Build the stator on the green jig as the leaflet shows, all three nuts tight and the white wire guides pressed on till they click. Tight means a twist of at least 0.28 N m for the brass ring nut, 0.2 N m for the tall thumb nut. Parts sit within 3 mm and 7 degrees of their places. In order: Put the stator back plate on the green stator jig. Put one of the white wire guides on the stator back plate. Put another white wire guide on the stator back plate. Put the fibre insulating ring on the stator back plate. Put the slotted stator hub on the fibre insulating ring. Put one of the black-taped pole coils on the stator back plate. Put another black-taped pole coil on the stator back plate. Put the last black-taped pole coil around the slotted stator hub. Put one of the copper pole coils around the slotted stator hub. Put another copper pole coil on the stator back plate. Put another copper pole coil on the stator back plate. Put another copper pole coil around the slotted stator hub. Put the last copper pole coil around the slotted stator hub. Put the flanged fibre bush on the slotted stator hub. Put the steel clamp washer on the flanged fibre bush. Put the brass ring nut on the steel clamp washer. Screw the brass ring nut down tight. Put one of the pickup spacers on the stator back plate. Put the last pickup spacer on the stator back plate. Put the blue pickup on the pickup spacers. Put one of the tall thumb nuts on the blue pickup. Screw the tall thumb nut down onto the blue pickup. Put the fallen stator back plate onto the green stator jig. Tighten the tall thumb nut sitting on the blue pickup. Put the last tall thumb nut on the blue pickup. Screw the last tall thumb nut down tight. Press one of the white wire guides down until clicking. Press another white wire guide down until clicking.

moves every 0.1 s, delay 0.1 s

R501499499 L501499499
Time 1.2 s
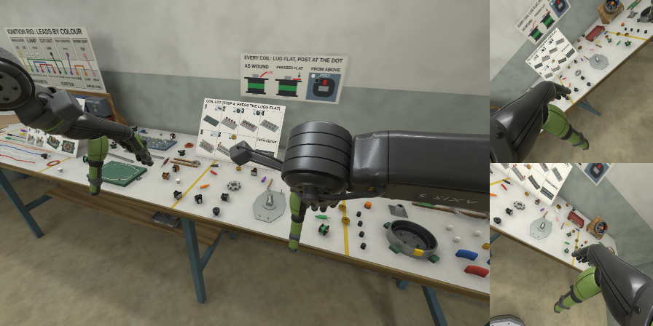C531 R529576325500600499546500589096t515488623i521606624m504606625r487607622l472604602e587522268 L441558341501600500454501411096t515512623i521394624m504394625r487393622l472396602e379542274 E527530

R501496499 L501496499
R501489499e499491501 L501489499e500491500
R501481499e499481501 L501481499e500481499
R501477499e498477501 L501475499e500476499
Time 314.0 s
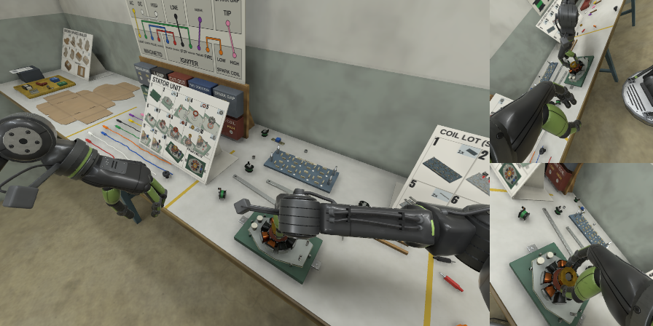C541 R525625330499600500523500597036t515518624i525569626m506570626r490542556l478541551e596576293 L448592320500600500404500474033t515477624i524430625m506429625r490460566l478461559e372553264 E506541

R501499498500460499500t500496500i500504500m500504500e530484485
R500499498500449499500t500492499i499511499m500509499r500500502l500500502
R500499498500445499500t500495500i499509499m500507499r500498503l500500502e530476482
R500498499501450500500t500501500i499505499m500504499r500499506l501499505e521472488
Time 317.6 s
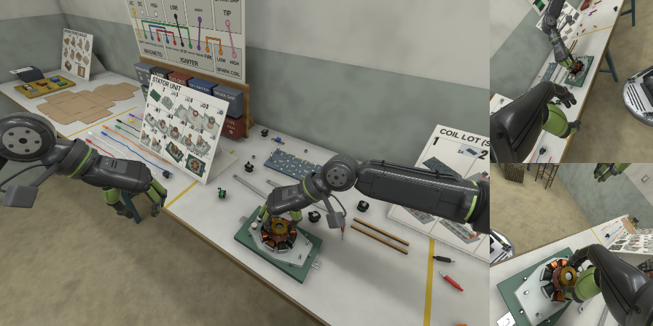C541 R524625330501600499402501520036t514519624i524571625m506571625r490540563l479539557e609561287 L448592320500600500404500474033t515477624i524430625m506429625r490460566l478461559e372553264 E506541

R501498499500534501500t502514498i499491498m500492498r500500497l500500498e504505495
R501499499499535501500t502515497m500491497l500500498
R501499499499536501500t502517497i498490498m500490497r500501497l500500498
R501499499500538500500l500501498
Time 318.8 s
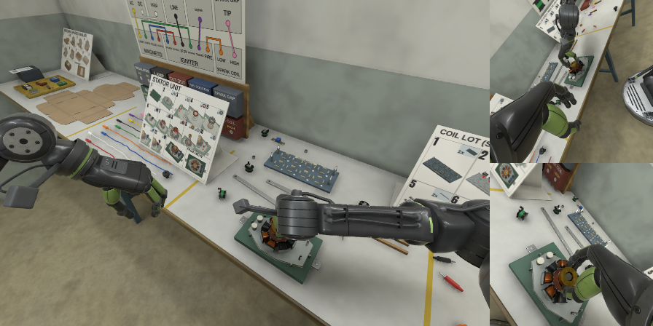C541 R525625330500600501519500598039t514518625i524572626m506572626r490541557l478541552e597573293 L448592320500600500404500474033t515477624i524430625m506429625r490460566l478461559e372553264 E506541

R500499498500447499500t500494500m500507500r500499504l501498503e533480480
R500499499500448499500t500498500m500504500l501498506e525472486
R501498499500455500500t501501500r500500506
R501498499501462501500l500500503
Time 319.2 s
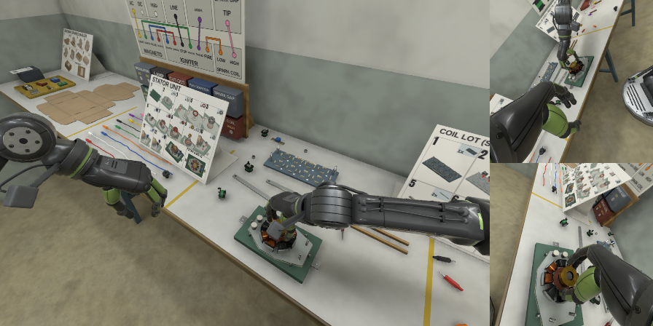C541 R524626330501600499447501585052t514512624i524579626m506580626r490540560l479539555e609564286 L448592320500600500404500474033t515477624i524430625m506429625r490460566l478461559e371553264 E506541

R501499499501466501500r500501503l500500502
R501499500500467500500t500501500r500500502
R500499500500468500500l500500501
R500498500501467500500e494514504
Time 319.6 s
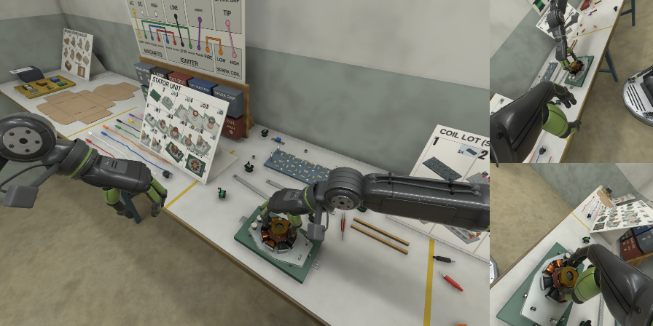C541 R525625330501600500411501545051t515514624i524579626m506580626r490540565l479539559e611558285 L448592320500600500404500474033t515477624i524430625m506429625r490460566l478461559e372553264 E506541

R501499499501462500500e488530506
R501500498500457500500e480531511
R501500497500453500500
R500500498500448499500
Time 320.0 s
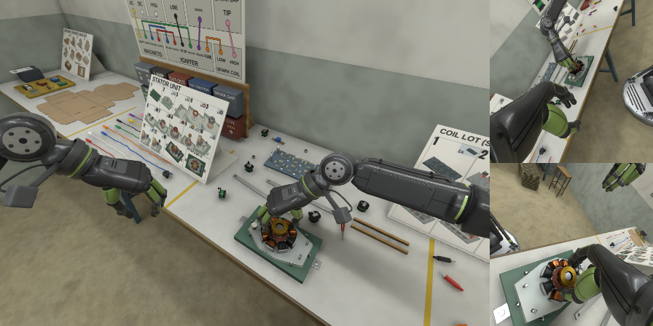C541 R524625330500600500401500490050t515514624i524579626m506580626r490540566l478539559e605568288 L448591320500600500404500474033t515477624i524430625m506429625r490460566l478461559e371553264 E506541

R500500498501446499500
R500500498501446499500e454495525
R501500498501446499500t500505500i500495500m500494500e454487523
R502499498501445499500
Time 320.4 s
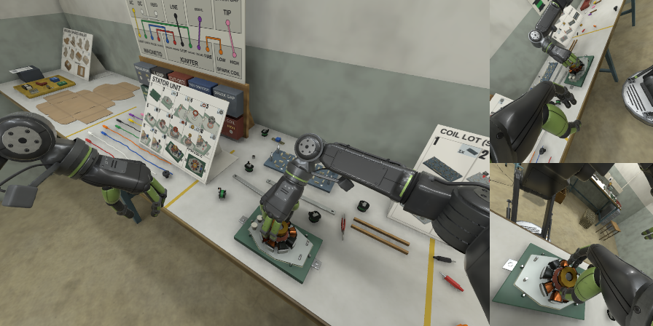C541 R524625329499600500438499421050t515514624i524579626m506580626r490540566l478539559e589569298 L448592320500600500404500474033t515477624i524430625m506429625r490460566l478461559e372553264 E506541

R502499499501460498500t500500499i500494500m500494500
Rt500499500i500494500m500494500
R502499499500511499500i500494500m500494500
R502499499500536499500i500494500m500494500e525503492
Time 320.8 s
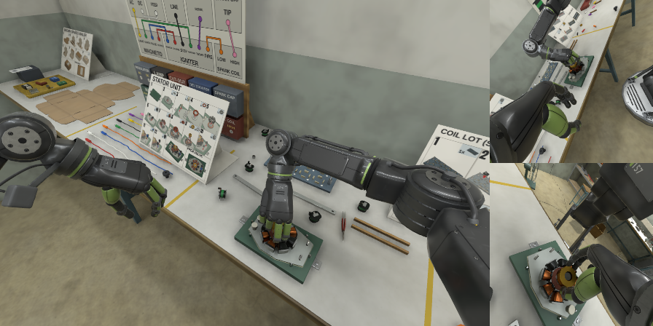C541 R525625329499600500490500401042t515515624i524572626m506572626r490540566l478539559e576566303 L448591319500600500404500474033t515477624i524430625m506429625r490460566l478461559e372553264 E506541

R502500500500550500500i500498500m500494500
R502499501500554501500t500505499i499498499m500498499e544503481
R501499502500554500500t501512498i499495498m500494497r500501499l500501499
R501498502500555500500t501517497i499492498m500491496r500500497l501500497
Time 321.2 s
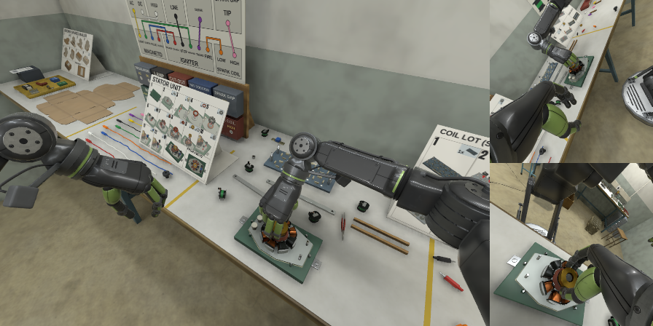C541 R524625329500600500431500428039t515515624i524569626m506569627r490540566l478539559e591568298 L448592320500600500403500474033t515477624i524430625m506429625r490460566l478461559e372553264 E506541

R501498501501552501500t502517498i499490498m500489496l501501497e539495475
R501497501501546501500r500500497e531485480
R502498501501543501500m499489496r500500497l500500498
R502498500501540501500t502516497l500500498e516483489
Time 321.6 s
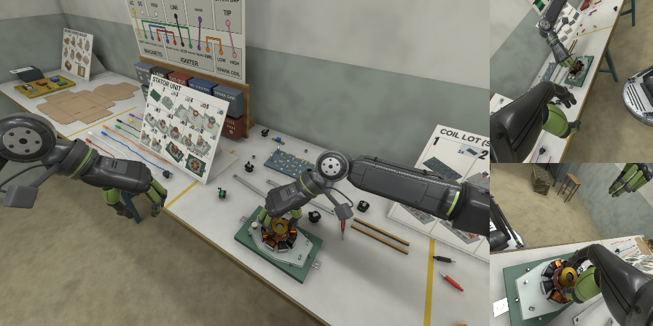C541 R524626330501600499400501496036t515517624i525568626m507569626r491540562l479540556e606566288 L448592320500600500404500474033t515477624i524430625m506429625r490460566l478461559e372553264 E506541

R502498499500536501500r500500497l500500498e512490491
R502498499500535501500e508503492
R502498499500536501500i498490497r500501497l500501498
R502498498500537500500
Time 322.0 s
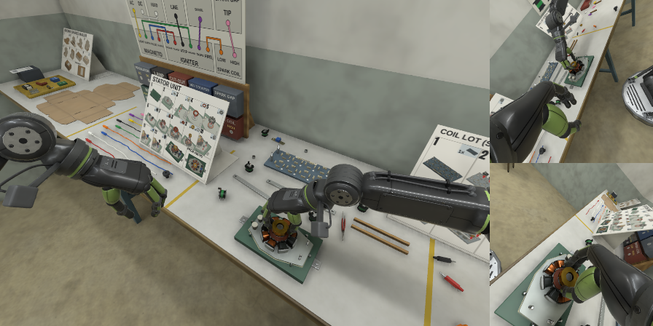C541 R524626330501600499414501550036t515518624i525569626m506570626r491540559l479540554e612563284 L448592320500600500404500474033t515477624i524430625m506429625r490460566l478461559e372553264 E506541

R502498498501538500500
R502498498501544500500i498489497m500488496r499501499l500501499
R502499498500551500500
R502499498500553500500e465518522
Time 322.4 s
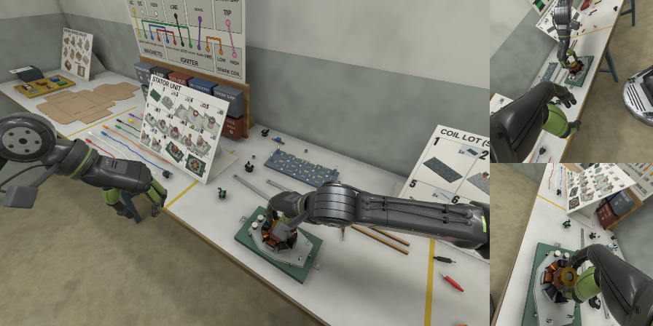C541 R525626330500600499458501591036t515519624i524569626m506570626r490541557l478541552e609569285 L448592319500600500404500474033t515477624i524430625m506429625r490460566l478461559e372553264 E506541

R502499498500551500500t501511498i498490498m500490497r500501499
R501499497500531500500t500504499i499496499m500496499r500501500
R501498497501506499500t499499500i500501500m500501500r500499500
R501498498501478499500t500498500i500503500m500503500r500499500
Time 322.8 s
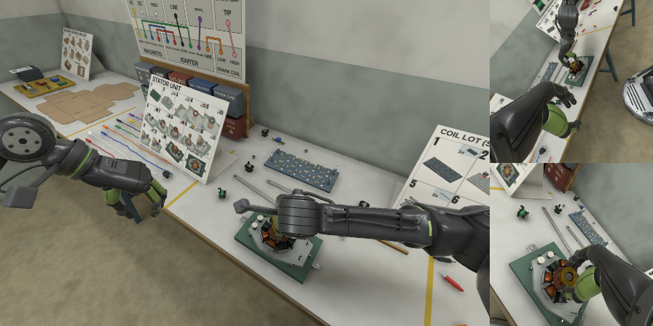C541 R525625330499600500523500597037t515518624i524570626m506570626r490542556l478542551e596576292 L448592319500600500404500474033t515477624i524430625m506429625r490460566l478461559e372553264 E506541

R500499498500457499500t500496500i500505500m500505500e532483484
R500498498500449500500t500494500i500509500m500510499r500499502l500500502
R500498498501447500500t500498500i499507500m500507499r500499506l501498505e529478482
R499498499501453500500m500503499r500499505l500499503e519473490
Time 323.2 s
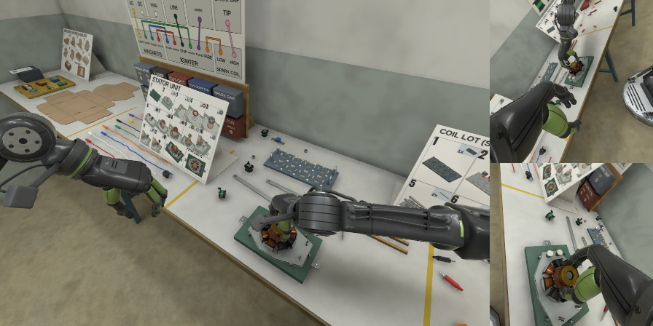C541 R525626330501600499471501596048t515514624i525576626m506577626r490541557l478542552e606571287 L448591320500600500404500474033t515477624i524430625m506429625r490460566l478461559e372553264 E506541

R500498500501459501500i499500500l501498503
R500498500501463501500t500501500m500499500r500500502l501498503
R501498500501465501500r500500502
R501498500501466500500r500500502l500500502
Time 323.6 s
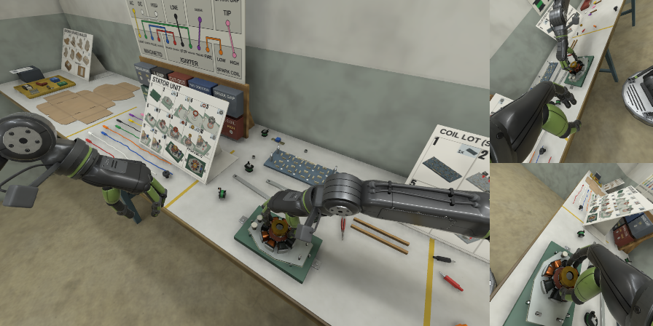C541 R524626330501600499419501559051t515514624i523579626m506580625r490540562l479539557e611561284 L448592320500600500404500474033t515477624i524430625m506429625r490460566l478461559e372553264 E506541

R501499500501467500500r500500502
R500499499500463500500e488523507
R500500498500457500500r500501502l500500501
R501500497500453500500
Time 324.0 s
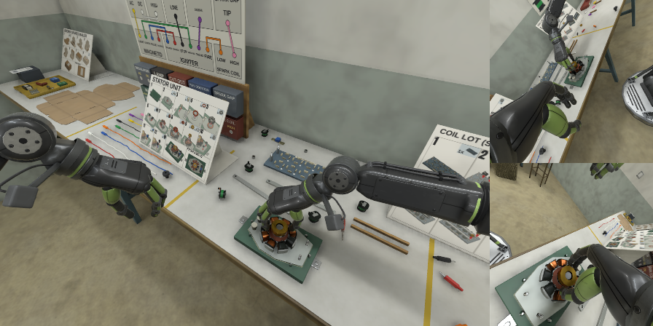C541 R524625330501600500401501510050t515514624i523579626m506579625r490540565l479539559e608564287 L448592320500600500404500474033t515477624i524430625m506429625r490460566l478461559e372553264 E506541

R501499498501449500500
R500500498501447500500
R500500498501446499500e454499525
R501499498500454499500e459491521
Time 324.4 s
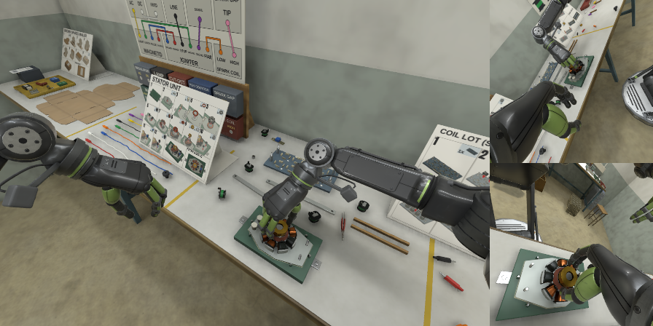C541 R524625329499600500421499439050t515514624i523579626m506579625r490541566l479539560e594569295 L448591320500600500404500474033t515477624i524430625m506429625r490460566l478461559e372553264 E506541

R501499499500476499500
R501499499501493499500
hold
R502499499
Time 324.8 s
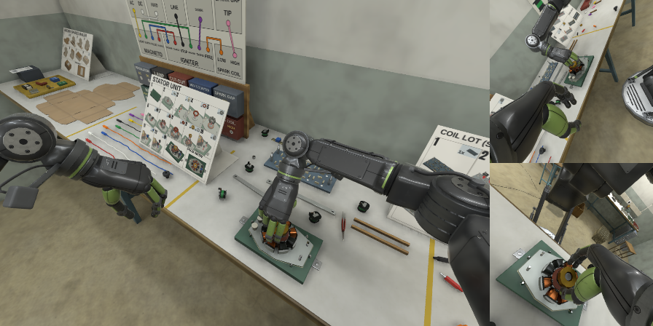C541 R525625329499600500453499412050t515514624i523579626m506579625r490541566l479539560e585567301 L448592319500600500404500474033t515477624i524430625m506429625r490460566l478461559e372553264 E506541

hold
hold
R501500500
hold
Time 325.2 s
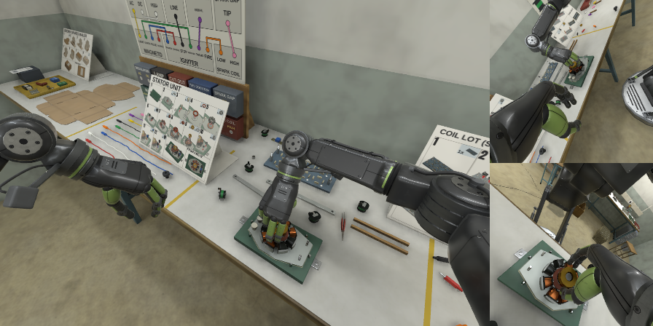C541 R525625329500600500453500411050t515514624i523579626m506579625r490541566l479539560e584567301 L448592320500600500404500474033t515477624i524430625m506429625r490460566l478461559e372553264 E506541

hold
hold
R501499498500477500500t500505500i500495500m500495500
R501499498500458500500e466493512
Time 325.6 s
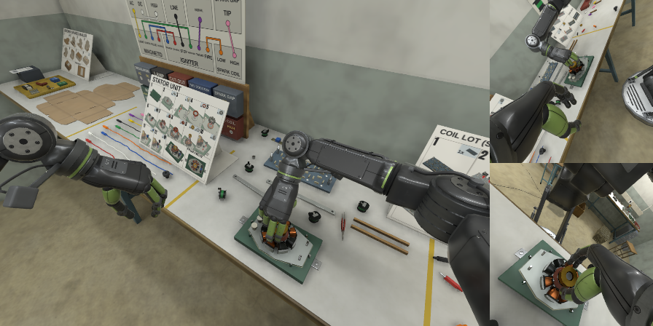C541 R525626329500600500457500409050t515514624i523579626m506579625r490541566l479539560e584567301 L448592320500600500404500474033t515477624i524430625m506429625r490460566l478461559e372553264 E506541

R500499499500472499500t500505500i500494500m500495500
R500499499500498499500t500499500i500494500m500495500
R501499499500525500500i500494500m500495500
R502499499500544501500i500499500m500495500
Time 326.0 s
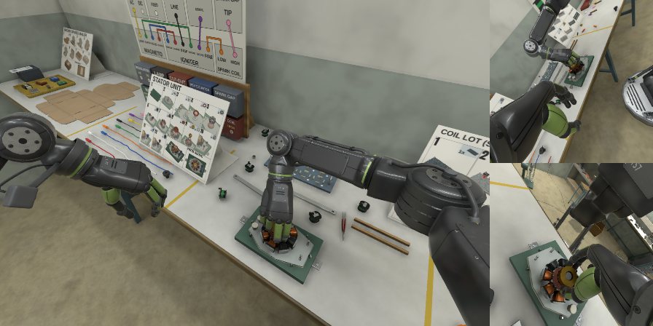C541 R525625329500600500481500402041t515516624i523572626m506572625r490541566l479539560e577565303 L448592319500600500404500474033t515477624i524430625m506429625r490460566l478461559e372553264 E506541

R502498500500552501500m500495500e543503483
R501498501500554501500t500504500i500496499m500498499r500500499
R500498502500555500500t500511499i500492499m500495498r500500498l500501498
R501499501500553501500t501517498i499489498m500492497r500500497l501500497e541495475
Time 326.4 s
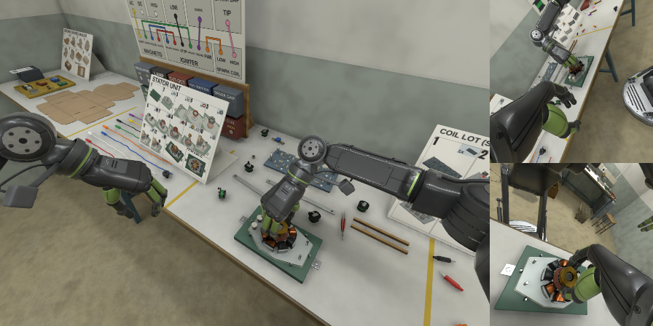C541 R524626329501600500417500444039t515517624i524570626m506571626r490541566l479539560e593567297 L448591320500600500404500474033t515477624i524430625m506429625r490460566l478461559e372553264 E506541

R501498501501549502500t501517497m500491497r500500497l501501497
R501498501501545501500t502518497i498489498m499489497r500500497l501501497e525485483
R501498501500541501500i498489497r500500497
R502498501500536501500r500500497l500500498
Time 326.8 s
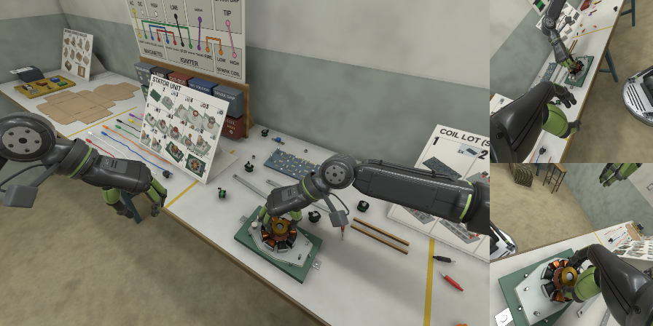C541 R524626330501600500401501512036t515519624i524569626m506571626r490541562l479540555e607564288 L448592320500600500404500474033t515477624i524430625m506429625r490460566l478461559e372554264 E506541

R502498500500535501500r500500497l500500498e508495493
R502498500501534501500
R502498499501535500500r500501497l500501498
R502498499500536500500
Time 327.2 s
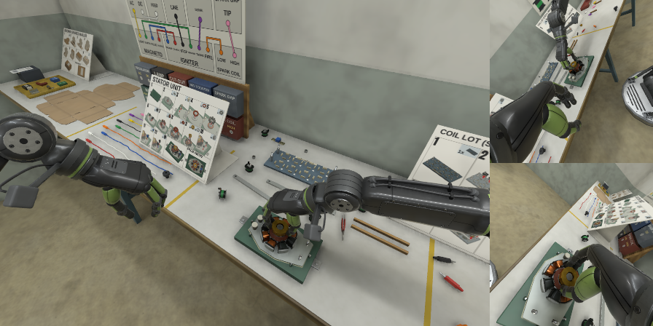C541 R525626330500600500420501561036t515519625i524569626m506570626r490541559l479540553e612561284 L448592320500600500404500474033t515477624i524430625m506429625r490460566l478461559e372553264 E506541

R502499499500539501500
R502499499500545500500m500489496r499501499l500501499
R502499499500552500500
R502499499500554500500
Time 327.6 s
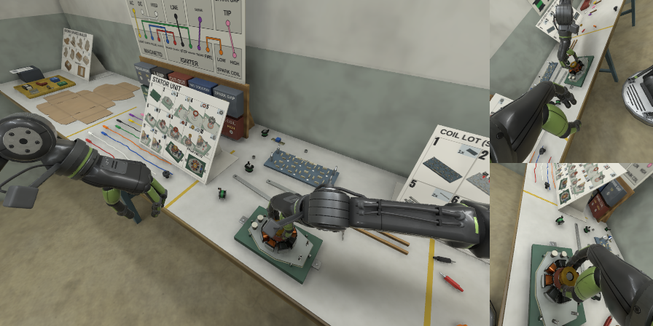C541 R525626330500600499472501596036t515519625i524569626m506571626r490542557l478542551e608568286 L448592320500600500404500474033t515477624i524430625m506429625r490460566l478461559e372553264 E506541

R502499498500547500500t501511498i499492498m500493498e465516520
Rt500503500i500498500m500498500
R501499498500497499500t500499500i500502500m500502500
R501499498500471499500t500497500i500504500m500504500
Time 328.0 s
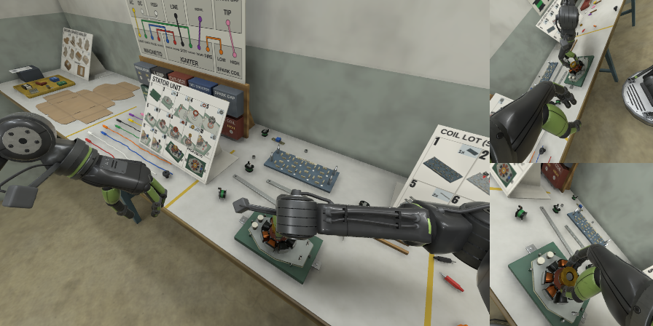C541 R525625330499600500522500598038t515518625i524570626m506571626r490542557l478542551e596575293 L448592319500600500404500474033t515477624i524430625m506429625r490460566l478461559e372553264 E506541

R501499498501453499500t499494500i500508500m500508500r500499501l500499501e534483481
R501498499501447499500t499493499i499510499m500508499r500500502
R500498499501448500500t500498499i500506499m500504499r500499506l501497503e524475485
R500498499500455501500t500501500i500501500l501498506
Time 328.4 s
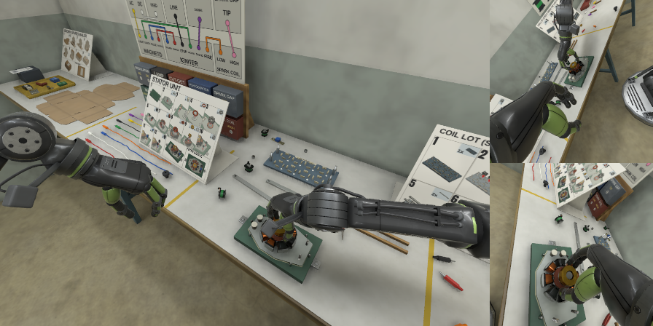C541 R525626330501600499455501590053t515512624i524580626m506580625r490541558l478541552e607568287 L448591320500600500404500474033t515477624i524430625m506429625r490460566l478461559e371553264 E506541

R500498500501462501500i500499500r500500503
R500499500501465500500i500499500r500500502
R501498500501467500500t500501500r500500502l500500502
R501498500500468500500r500500502
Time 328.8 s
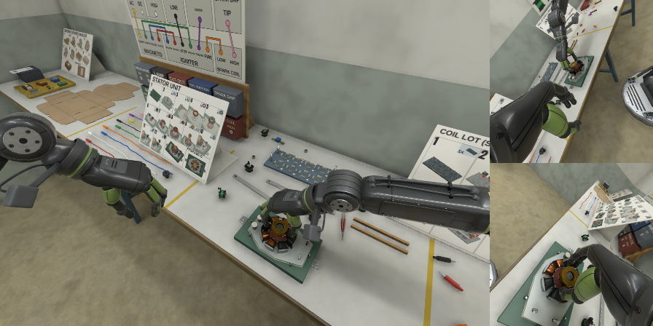C541 R525626330501600500413501550051t515513624i524580625m506580625r490541563l479539558e611560285 L448592320500600500404500474033t515477624i524430625m506429625r490460566l478461559e372553264 E506541

R501499499500468500500r500500502
R500499499500463500500e488524507
R500500498500457500500r500499501
R501501497500452500500
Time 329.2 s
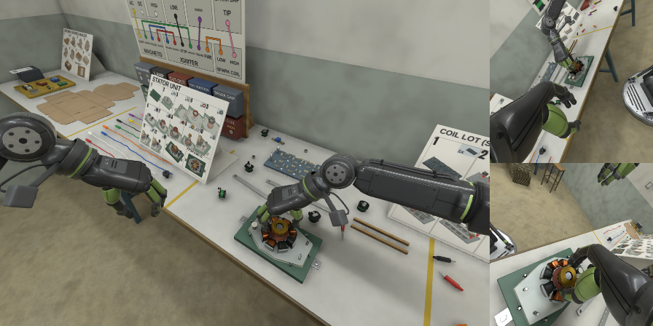C541 R524626330501600500400501499051t515514624i524580625m506580625r490541565l478539559e608564287 L448591320500600500404500474033t515477624i524430625m506429625r490460566l478461559e372553264 E506541

R501499498501448500500
R500499498501446500500
R500500498501445499500e453497525
R501500498501446499500t500505500i500495500m500495500
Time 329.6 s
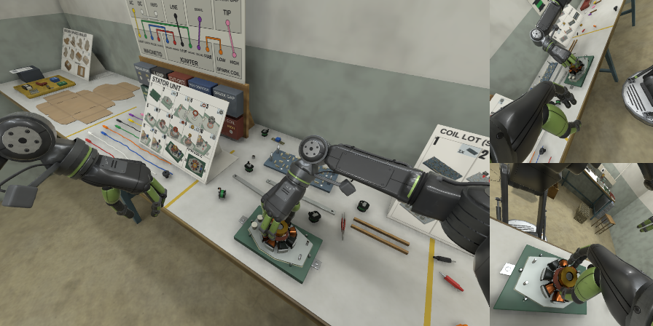C541 R524626329499600500431499428051t515514624i524580625m506580625r490540566l478539559e593569296 L448591320500600500404500474033t515477624i524430625m506429625r490460566l478461559e372553264 E506541

R502499498501446499500e455492518
R502499499501460498500t500501500i500495500m500495500
R501499499500484498500t499499500i500495500m500495500
R502500499500511499500i500495500m500495500
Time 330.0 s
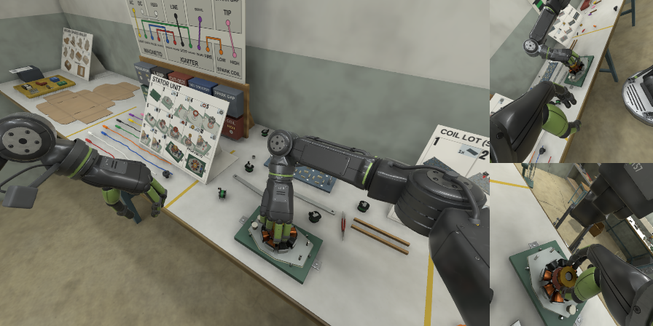C541 R525625329499600499489499401044t516515625i524574625m506574625r490540566l478539559e577566303 L448592319500600500404500474033t515477624i524430625m506429625r490460566l478461559e372553264 E506541

R502500499501536499500i500495500m500495500e526503492
R502499500501550499500i500495500m500495500
R501498501500554500500i500499500m500495500
R501498501500554501500t501505499i499498499m500499499e544501478
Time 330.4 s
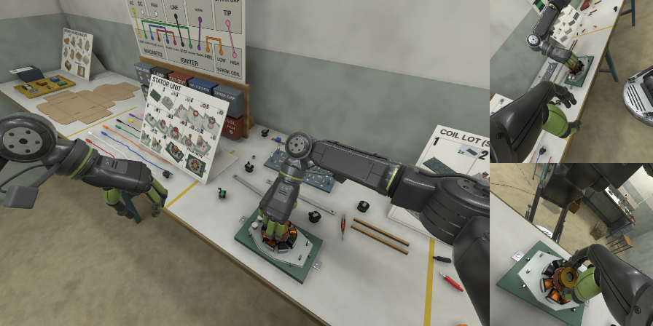C541 R525626329501600500439500421040t515514625i524569626m506569626r490540566l478539559e586568300 L448592320500600500403500474033t515477624i524430625m506429625r490460566l478461559e372553264 E506541

R501499501500555501500t501512499i499495499m500495498r500501498l501501499
R502499501500551501500t501517497i499492498m500492497r500500497l501500497
R502498501501545501500t502517497i499490498m500491497r500500497l501500497e530487480
R502498500501542501500r500500497
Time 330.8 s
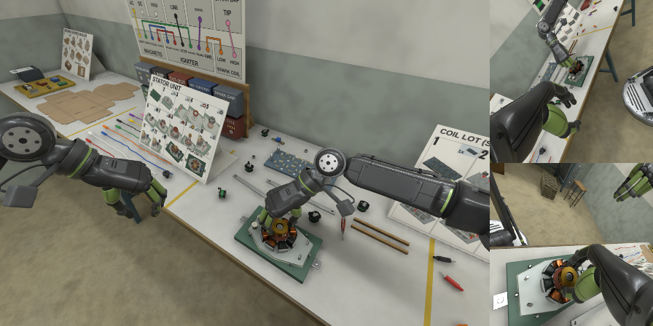C541 R524626330501600499401501487037t514518624i524569625m506570625r490540564l479539557e603568290 L448592320500600500404500474033t515477624i524430625m506429625r490460566l478461559e372553264 E506541

R501498500500539501500r500500497l501500498e516483489
R501498499500536501500r500500497l500500498
R502498499500535501500r500500497l500500498e508502492
R502499499500535500500r500501497l500501498
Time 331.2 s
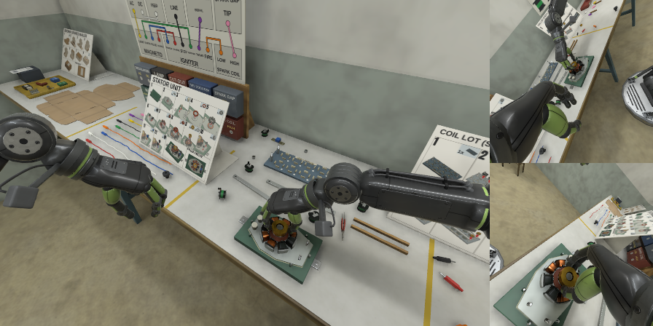C541 R524626330500600499410501544037t514518624i524570626m506570625r490540560l479539554e611561285 L448592320500600500404500474033t515477624i524430625m506429625r490460566l478461559e372553264 E506541

R501499498501537500500
R501499498501538500500
R502499499500543500500t504515498r500501498l500501499
R502499498500550500500
